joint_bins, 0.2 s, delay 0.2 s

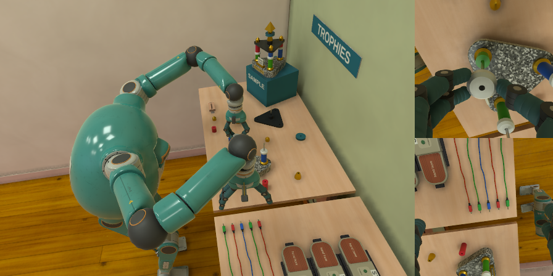R joints 113 99 -73 105 -69 101 42, 432 -382 307, 0 1 -100, -99 14 0, 126, tips 0 -75 146, 12 74 147, -12 74 147. L joints 121 50 -92 96 -74 78 43, 496 71 177, 0 0 -100, 90 -44 0, 25, tips 0 21 145, 12 -21 147, -12 -22 146. Torso joints 427. Base. Camera 334 -902 1056, 2 75 -66, 99 -13 -11

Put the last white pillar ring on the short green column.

128 128 128 128 128 128 128 255 128 128 128 128 128 128 128 128 128 121 125 125 129 121 121 130 21 128 128 128 128 128 128 128 128 128 128 128 128 128
